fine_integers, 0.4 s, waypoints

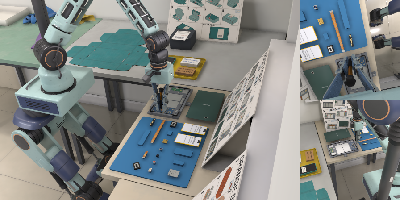R 461 69 840, 0 -2 -100, -100 -1 0, 12. Base. Camera 889 -959 1642, -35 75 -57, 93 37 -8
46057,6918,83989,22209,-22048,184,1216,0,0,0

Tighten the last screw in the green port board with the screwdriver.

46085,7002,84189,22308,-22148,85,983,-1,-1,0
